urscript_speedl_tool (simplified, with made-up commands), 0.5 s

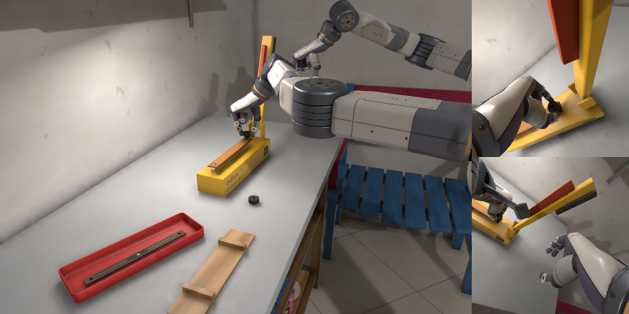R 212 251 1124, 0 100 0, -88 0 47, 44, tips 15 17 125, 24 76 125, 6 76 125, -10 40 66, -22 39 60. L 18 372 1001, 0 100 0, 91 0 -42, 13, tips 15 -25 124, 15 -61 125, 6 -45 62, -10 -43 56, -22 -42 51. Base. Camera 475, -1 41 91, 100 3 0

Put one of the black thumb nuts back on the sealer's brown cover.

right: speedl(in_tool([0.000, 0.000, 0.000, 0.00, 0.00, 0.00]), a=5)
right: rq_move(137)
right: set_thumb([0.000, 0.000, 0.000])
right: set_index([0.000, 0.000, 0.000])
right: set_middle([0.000, 0.000, 0.000])
right: set_ring([0.000, 0.000, 0.000])
right: set_little([0.000, 0.000, 0.000])
left: speedl(in_tool([0.003, 0.000, 0.005, 0.00, 0.00, 1.03]), a=5)
left: rq_move(255)
left: set_thumb([0.000, 0.000, 0.000])
left: set_index([0.000, 0.000, 0.000])
left: set_middle([0.000, 0.000, 0.000])
left: set_ring([0.000, 0.000, 0.000])
left: set_little([0.000, 0.000, 0.000])
set_base([0.000, 0.000, 0.000])
